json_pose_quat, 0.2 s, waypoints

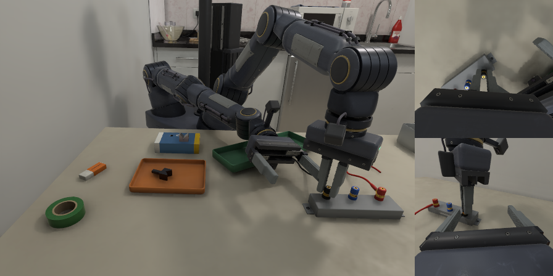R 411 594 58, 56 82 -10, 82 -54 19, 110. L 393 650 48, 0 0 -100, -8 -100 0, 13. Camera 852 707 340, -71 -55 -44, -62 79 2
{"right": {"position": [0.411, 0.594, 0.058], "rotation": [0.253, -0.619, -0.407, -0.622], "gripper": 0.110}, "left": {"position": [0.393, 0.650, 0.048], "rotation": [0.002, -0.999, 0.040, 0.001], "gripper": 0.013}}

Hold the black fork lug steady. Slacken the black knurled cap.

{"right": {"position": [0.411, 0.594, 0.056], "rotation": [0.250, -0.618, -0.410, -0.622]}, "left": {"position": [0.394, 0.651, 0.049], "rotation": [0.001, -1.000, -0.030, 0.001], "gripper": 0.000}}
